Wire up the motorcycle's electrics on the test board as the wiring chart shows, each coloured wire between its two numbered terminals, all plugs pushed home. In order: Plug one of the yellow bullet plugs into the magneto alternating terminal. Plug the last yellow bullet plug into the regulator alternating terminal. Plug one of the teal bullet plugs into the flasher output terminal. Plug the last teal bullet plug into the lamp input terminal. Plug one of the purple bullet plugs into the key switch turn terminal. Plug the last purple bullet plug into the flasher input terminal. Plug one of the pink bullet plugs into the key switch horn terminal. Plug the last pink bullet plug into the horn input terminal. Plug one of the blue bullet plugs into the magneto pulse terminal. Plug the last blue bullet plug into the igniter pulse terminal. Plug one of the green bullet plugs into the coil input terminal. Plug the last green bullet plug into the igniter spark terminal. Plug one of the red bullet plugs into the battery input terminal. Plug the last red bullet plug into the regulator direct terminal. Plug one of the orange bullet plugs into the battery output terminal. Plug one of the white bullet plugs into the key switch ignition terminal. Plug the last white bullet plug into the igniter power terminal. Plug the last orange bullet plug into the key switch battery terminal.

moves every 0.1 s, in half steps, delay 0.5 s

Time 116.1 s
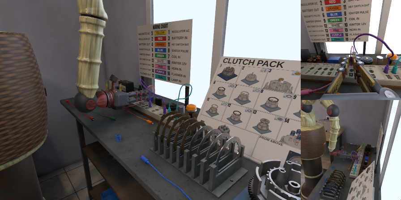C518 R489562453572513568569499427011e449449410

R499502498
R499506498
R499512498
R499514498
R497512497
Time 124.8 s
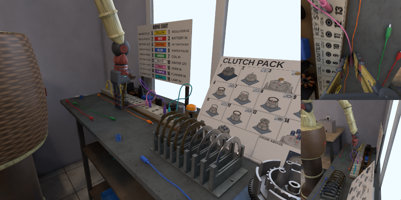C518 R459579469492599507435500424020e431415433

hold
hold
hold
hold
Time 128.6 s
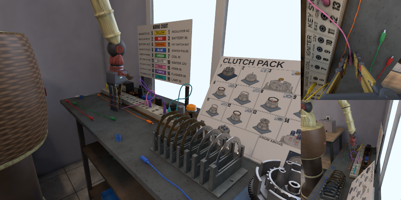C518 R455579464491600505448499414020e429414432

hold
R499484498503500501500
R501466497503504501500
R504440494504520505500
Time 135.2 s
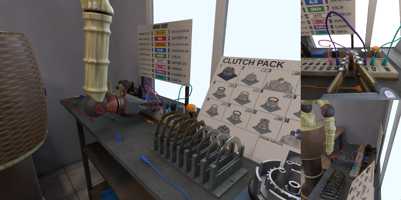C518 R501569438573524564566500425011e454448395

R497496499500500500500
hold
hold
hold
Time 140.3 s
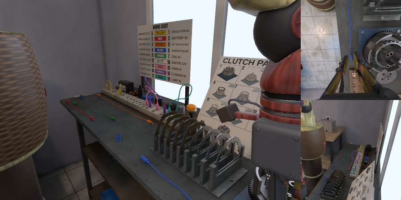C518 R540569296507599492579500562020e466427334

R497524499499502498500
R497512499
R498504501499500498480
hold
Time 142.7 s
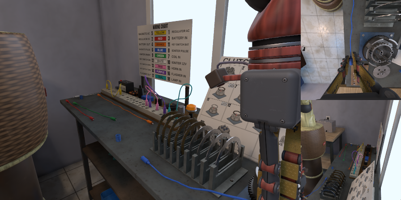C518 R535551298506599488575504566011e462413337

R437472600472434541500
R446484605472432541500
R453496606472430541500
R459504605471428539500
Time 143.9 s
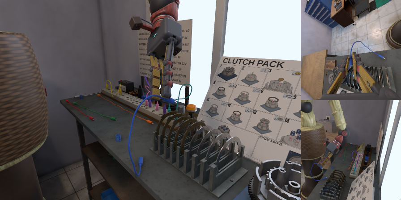C518 R503530351496571429443556560011e453390388

R473520602464426518500
R470520601466426517500
R468520601467428515500
R466520602467428510500
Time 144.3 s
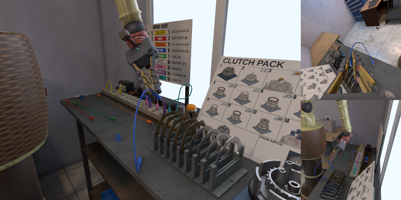C518 R498534372524553419414551508011e449397410

R465518603468428507500
R460518603470430507500
R458516604474430505500
R455516605477430502500
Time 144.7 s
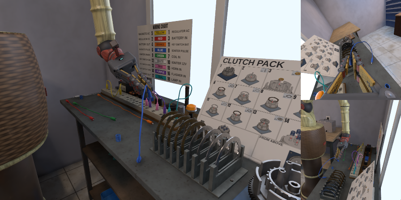C518 R492538393558539429419534452011e439407430

R450516605480432500500
R448514606482434499500
R445512607486434498500
R442512611489436496500
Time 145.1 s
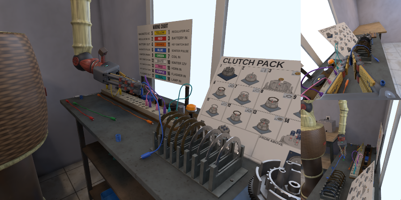C518 R484543415585530457452515414011e427416444

R440512612493440494500
R439510614497442493500
R438512617501448493500
R442514622506454493500
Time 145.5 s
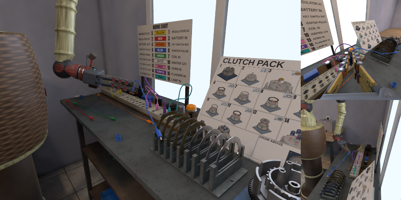C518 R474546437596526497497500400011e415424452

R454520625508462494500
R469528623511470495500
R491534609511480495500
R506538589509488496500
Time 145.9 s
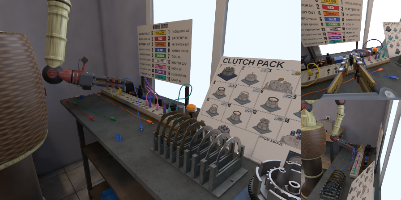C518 R461549461591523535537495407011e407430456

R517532558506494499500
R518522531
R514510511
hold
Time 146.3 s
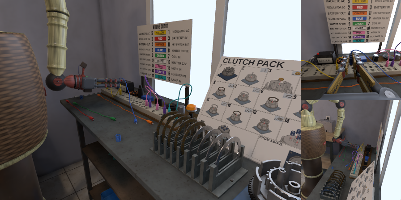C518 R452555486581516557558498419011e401439460

hold
hold
hold
hold
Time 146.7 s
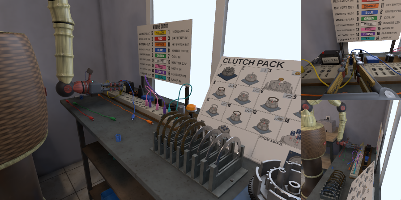C518 R455562498578513561561500421011e402448462

R502496495
R504496494
hold
hold
hold
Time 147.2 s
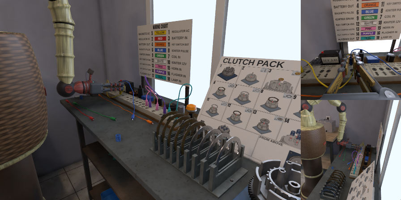C518 R455562498578514561561500421011e402448462

R504500500
R509506505
R511512504
R507516501
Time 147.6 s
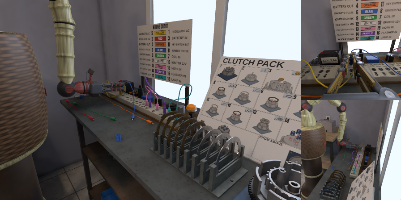C518 R455562497578514560561500421011e403448462

R501512497
R493508494
R485502487
R482500484
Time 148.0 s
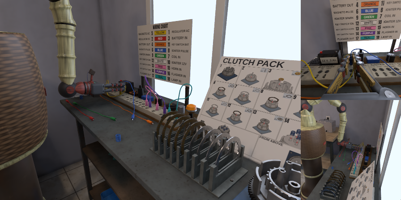C518 R457563498579513560561500421011e404449462

R485496485
R489496490
R501496497
R511496506
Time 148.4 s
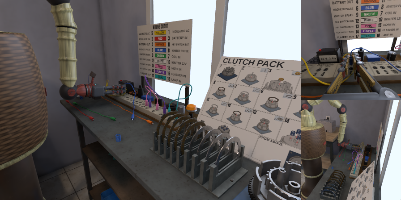C518 R457566498579514560561500421011e404452462

hold
R504498500
R498502496
R498506496
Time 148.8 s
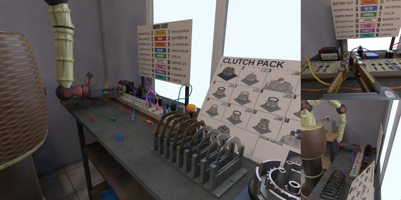C518 R454566496578514560561500421011e402452462

R498510496
R498514495
R499516494
R499518492
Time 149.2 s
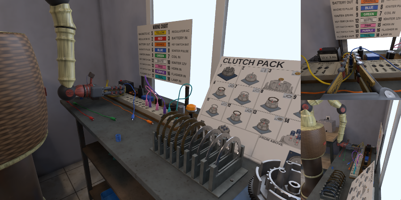C518 R456566497579514560561500421011e403452462

R499516492
R499514492
R499510492
hold
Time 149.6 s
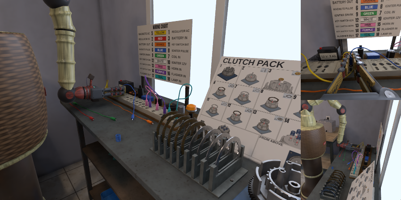C518 R455568497579512560561500421011e403455462

R499504494
R500500496
hold
R500500496
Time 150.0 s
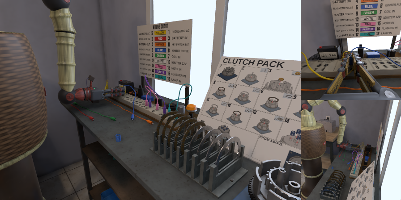C518 R455569497579511561561500421011e403457462

hold
hold
R499496498500500500500
hold
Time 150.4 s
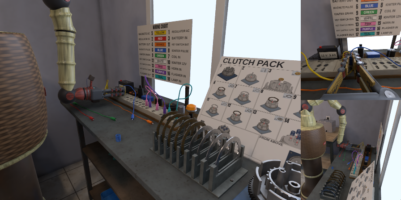C518 R455569497579513561561500421011e403456462

hold
hold
R498496496500500500510
R500496496500500500505
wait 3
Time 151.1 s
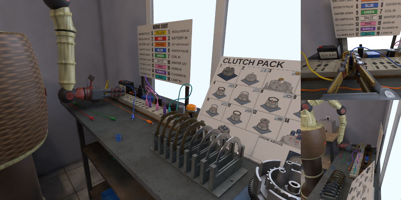C518 R455569497579513560561500421011e403456462

R499496498
R496496495
R485496487
R471490469499500503500
R452478451501504506500
R443464435503510512504
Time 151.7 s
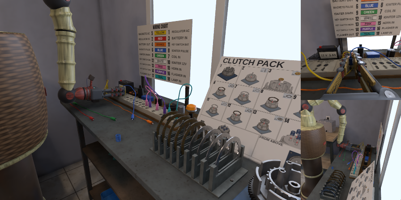C518 R455569497579513560561500421016e403456462

R446456423509522520500
R465454419518538527500
R489460426531556535500
R510468434542568536500
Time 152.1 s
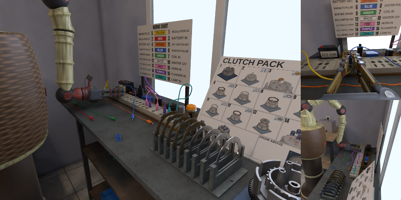C518 R453569494579514560561500421016e401455462

R523474444551576537500
R529482448556578532500
R532484453560580528500
R531488456562582523500
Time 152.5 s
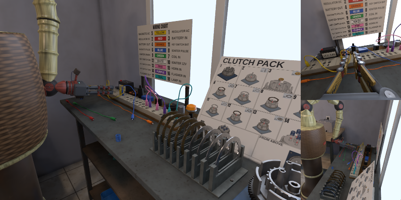C518 R443561480584521550548512413016e387443463

R529488461565584519500
R529490461566584515500
R528492464565586513500
R529492466566586510500
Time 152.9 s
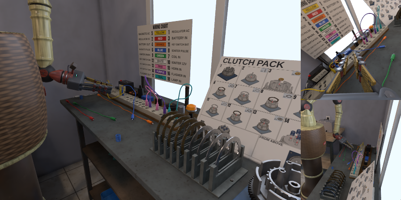C518 R446556468593533515497548412020e382429463

R528492470564586507500
R528494468563588503500
R528494468562590501500
R528494468561592499500
